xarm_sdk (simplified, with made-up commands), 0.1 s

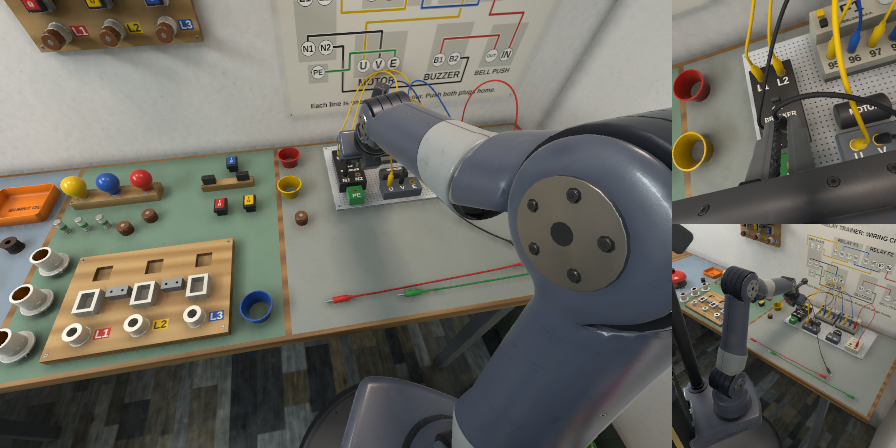R 525 312 110, 53 31 -79, 50 -87 0, 10. Base. Head 20 52. Camera 11 180 545, 58 21 -79, 34 -94 0
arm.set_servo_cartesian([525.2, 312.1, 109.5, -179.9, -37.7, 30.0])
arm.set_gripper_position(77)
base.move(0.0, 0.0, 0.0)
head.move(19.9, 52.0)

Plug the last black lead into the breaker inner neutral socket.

arm.set_servo_cartesian([533.2, 310.9, 90.3, -180.1, -39.4, 31.5])
arm.set_gripper_position(0)
base.move(0.0, -0.1, 0.0)
